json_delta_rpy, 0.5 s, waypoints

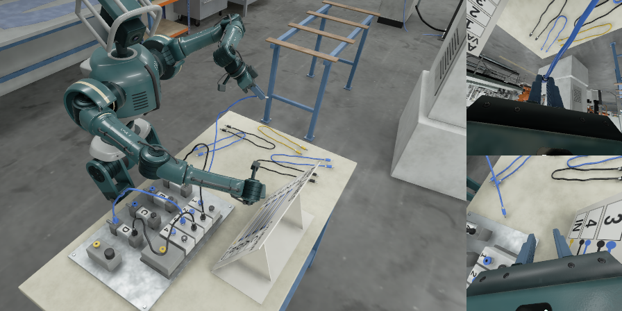R 577 -103 123, -27 62 -74, 91 41 1, 36. L 514 148 370, 59 34 -73, -50 87 1, 11. Base. Camera 821 -922 1038, -26 70 -66, 92 40 6

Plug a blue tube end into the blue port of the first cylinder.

{"right": {"position": {"x": -127.9, "y": 34.4, "z": -21.6}, "rotation": {"roll": -27.6, "pitch": -11.9, "yaw": -5.1}}, "left": {"position": {"x": -0.1, "y": -0.1, "z": 0.2}, "grip": 0.00}}
